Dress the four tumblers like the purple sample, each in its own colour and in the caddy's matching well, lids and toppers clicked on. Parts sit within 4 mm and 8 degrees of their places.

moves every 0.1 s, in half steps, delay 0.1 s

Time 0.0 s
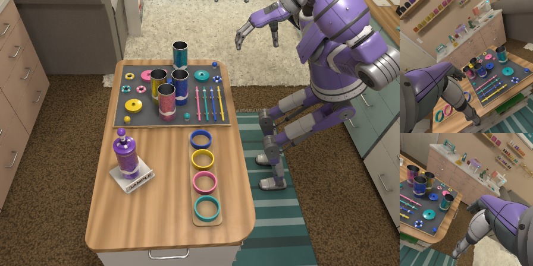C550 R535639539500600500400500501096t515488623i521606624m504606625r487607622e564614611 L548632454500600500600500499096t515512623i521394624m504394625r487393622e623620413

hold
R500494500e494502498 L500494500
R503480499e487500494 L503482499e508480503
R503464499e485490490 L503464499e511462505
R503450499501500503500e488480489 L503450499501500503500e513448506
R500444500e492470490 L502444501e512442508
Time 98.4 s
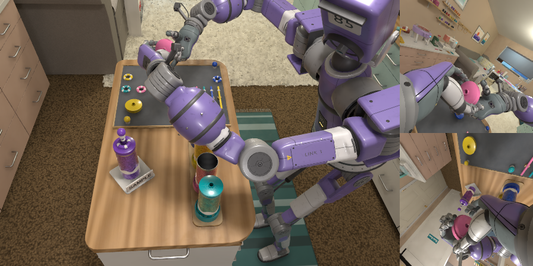C550 R478634442460463416481593468086t515496625i524597625m506596626r490541563e563633535 L477632440539538584590503456057t515491624i524419626m506418625r490457556e538650357

hold
Rr500500501
R502502504
R507504512
R512508522 L507498493495500504500
R518514534 L520494482487502508500
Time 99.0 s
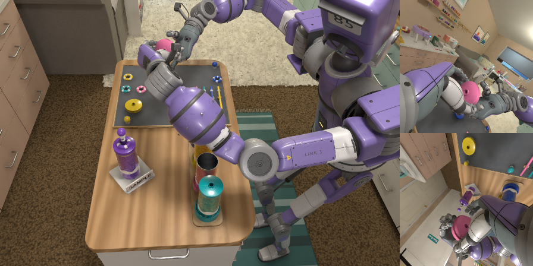C550 R479634444460463416481593468085t515497625i524597625m506596626r490540566e565633535 L477632440539538584590503456057t515491624i524419626m506418625r490457556e538650356

R517514528505496503500 L532492466478504512500
R511508505515490510500 L541494453473504515500
R504506483523484516500 L542500444469506518500
R500510476527480518500 L543506440469506518500
R500514478528480519500 L541512439469506518500
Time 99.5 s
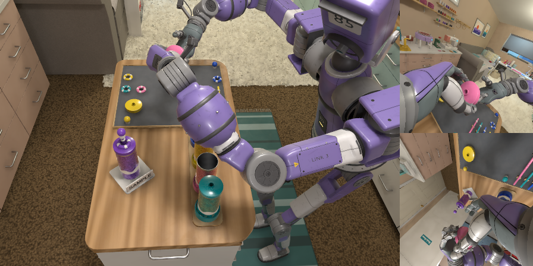C550 R482637446470471409476594477085t515497625i524597625m506596626r490540566e565633535 L487632429535561571588504452057t515491624i524419626m506418625r490457556e540646343

R501518481528480519500 L540518438469506518500
R501520484528480519500 L539524435469506518500
R498524484528480519500 L537532431468506519500
R496524488527482518500 L534538431469506518500
R494524491527482518500 L534542429469506518500
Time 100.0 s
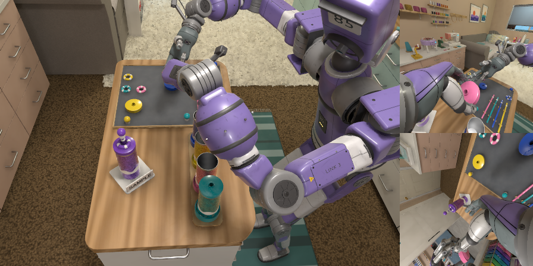C550 R483644441491492401462592496085t515497625i524597625m506596626r490540566e558634532 L497639411526583549585505447057t515491624i524419626m506418625r490457556e547645329

R494526494528480519500e475494488 L532546427469506518500
R494526494528480519500 L531550425467506516500
R491528496528480519500 L528552422466506518500
R489530498527480518500 L527552424469506518500e549504446
R487530501528480519500 L527554424469506518500
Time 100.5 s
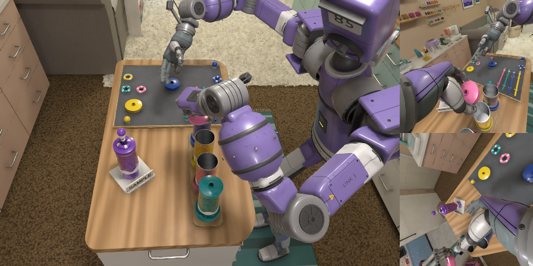C550 R482652439508517402446584510085t515497625i524597625m506596626r490540566e551633529 L504652390512597522582503442057t515491624i524419626m506418625r490457556e558647314

R486530503528480519500 L525552427472504517500
R485530504528482519500 L519542443477504513500
R484532506528480519500 L514534458483504508500
R483530508528480519500 L507520476489502505500
R479530510525482520500 L502508489
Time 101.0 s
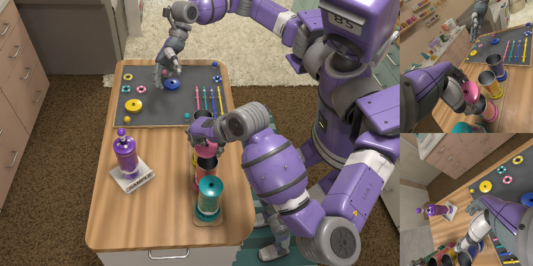C550 R479661441521543412430569518085t515497625i524597625m506596626r490540566e545633525 L509664374501600501579500439057t515491624i524419626m506418625r490457556e569649306

R476530510525482520500
R475532512528480519500
R475532512528480519500e480494484
R472532513528480519500
R469532513528480519500
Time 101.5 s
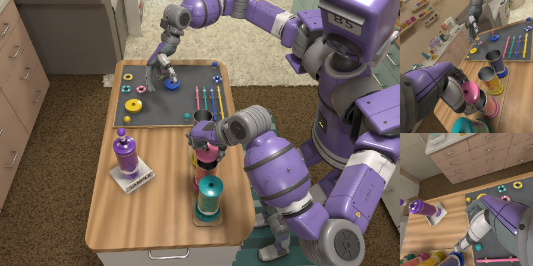C550 R471671445525569432415549518085t515497625i524597625m506596626r490540566e540633521 L509665373500600500579500439057t515491624i524419626m506418625r490457556e569649306

R468532515528482519500
R466536515528482519500
R467534514527480518500
R466534515527480518500
R463534516527480521500
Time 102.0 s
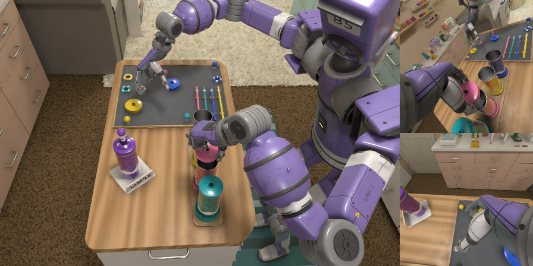C550 R463680449523586454406532512085t515497625i524597625m506596626r490540566e535634515 L509664373500600500579500439057t515491624i524419626m506418625r490457556e569649306

R459534514527482521500
R459536514527482521500
R459536514528480519500
R458536513528480519500e482502476
R457534510527482521500
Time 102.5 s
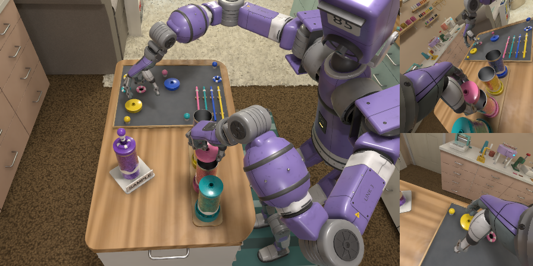C550 R452689454512597480401513500085t515497625i524597625m506596626r490540566e530636510 L509664373500600500579500439057t515491624i524419626m506418625r490457556e569649306

R460532509524484518500
R467530509522486515500
R477520506515490510500
R486512503508494506500
hold
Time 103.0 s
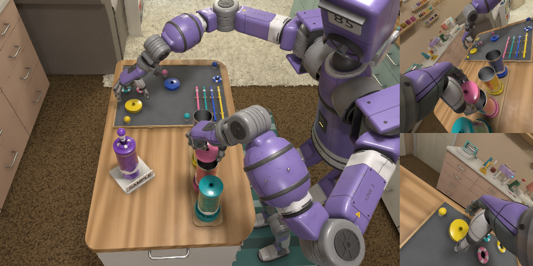C550 R443697457501600499401501489085t515497625i524597625m506596626r490540566e527638505 L509664373500600500579500439057t515491624i524419626m506418625r490457556e569649306

hold
hold
L503518499
L504536501
R500500500 L504540501
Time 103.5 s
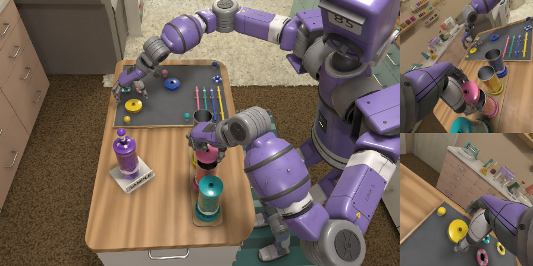C550 R443697457501600500401501488085t515497625i524597625m506596626r490540566e527638505 L510669374500600500579500439057t515491624i524419626m506418625r490457556e570651305

L503534499
L503528499
L502522501
L500514500
hold
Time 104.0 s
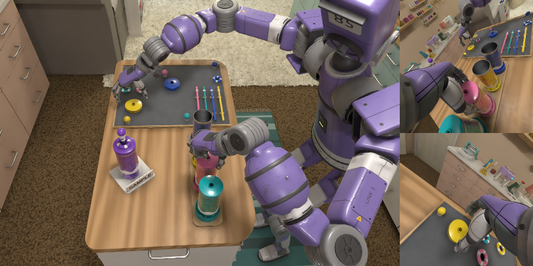C550 R443697457501600500401501488085t515497625i524597625m506596626r490540566e527638505 L510674374500600500579500439057t515491624i524419626m506418625r490457556e573654305

hold
L500504500t502472496i498515498m500513498
Lt503458490i498522496m500520495
Lt504456488i498523495m500521494
L500506500t504455487i498524495m500522494r500499500
L500512500
L500520500
L501526498
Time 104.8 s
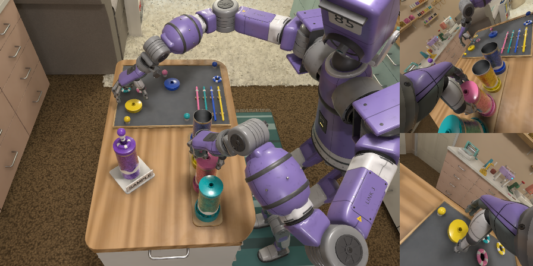C550 R443697457501600500401500488085t515497625i524597625m506596626r490540566e527638505 L510675374499600500579501439056t515490624i524420625m507419625r490457556e573654305

L501530498
L501530498
hold
L501520498
L501510498
L501498498
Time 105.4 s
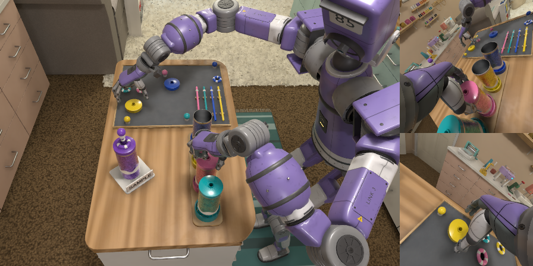C550 R443697457501600500401501488085t515497625i524597625m506596626r490540566e527638505 L510675374499600500579501439056t515491624i524420625m507420625r490457556e573654305

L501490498
L501488498
L500490500
hold
hold
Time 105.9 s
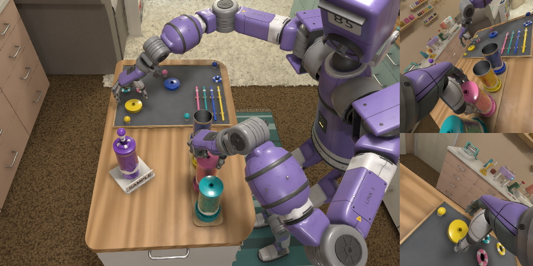C550 R443697457501600500401501488085t515497625i524597625m506596626r490540566e527638505 L510673374500600500579500439056t515491624i524420625m507420625r490457556e572654305

hold
R499522502t500503499i499494500m500496499 L501504498t501476497i499511499m499511498
R501544503 L501510498t499500500i500501500m500501500
R501552503t500503500i500494500m500495500 Lt500501500i500499500m500499500
R502542501t500506500i500494500m500494500 Lt500501500i500498500m501499500
